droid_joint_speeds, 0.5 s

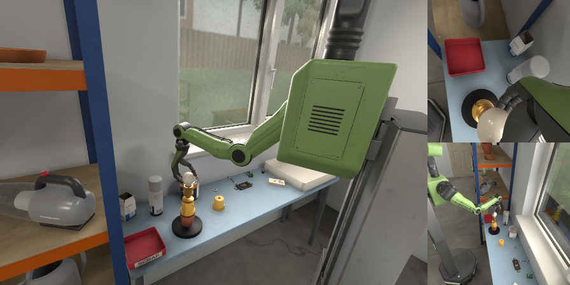R joints 35 0 67 -101 -16, 535 -165 294, -58 -16 -80, 77 22 -60, 62, tips 14 8 125, 21 86 126, 4 85 126, -12 86 122. Torso joints 937. Base. Camera 55 555 812, 42 -83 -36, -88 -47 7

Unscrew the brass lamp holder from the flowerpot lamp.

[-0.16, 0.10, 0.28, -0.12, 2.02, 0.35, 0.000, 0.000, 0.000, 0.000, 0.000, 0.000, 0.000, 0.000, 0.000, 0.000, 0.000, 0.000, 0.000, 0.000, 0.000, 0.000]
